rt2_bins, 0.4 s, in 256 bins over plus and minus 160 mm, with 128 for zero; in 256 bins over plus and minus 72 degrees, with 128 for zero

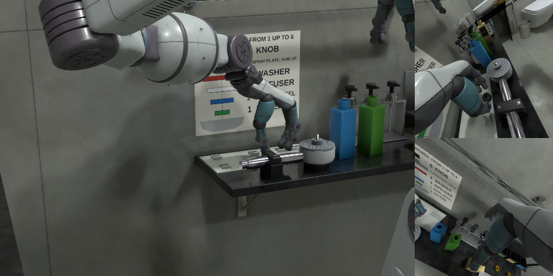R 528 -278 272, 0 0 -100, 100 0 0, 119, tips 21 -14 152, 30 130 154, 6 130 155. L 553 27 51, -1 0 -100, -20 98 0, 38, tips 22 -29 153, 33 -87 154, 9 -87 155. Camera -813 755 532, 89 -36 -29, -38 -92 -2

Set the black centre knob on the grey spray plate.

0 128 128 128 128 128 128 0 128 128 128 128 128 128 128 128 128 132 124 117 128 127 129 175 128 128 128 128 128 128 128 128 128
